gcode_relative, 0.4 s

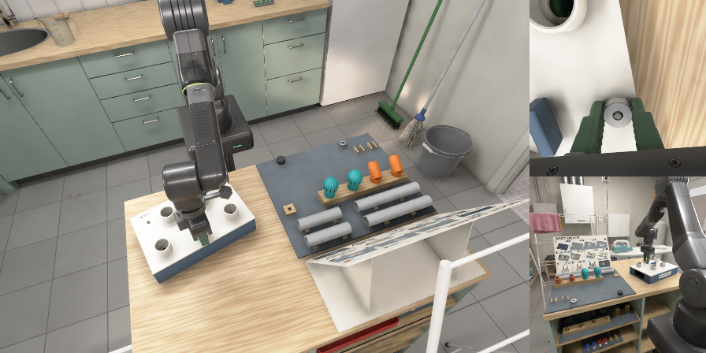R 600 -150 78, 0 0 -100, 99 11 0, 26. Base. Camera 1084 -108 800, -64 19 -74, 33 94 -5

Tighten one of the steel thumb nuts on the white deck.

G91 G1 X1.0 Y0.6 Z0.6 A-0.2 B0.1 C-27.4 S11.6
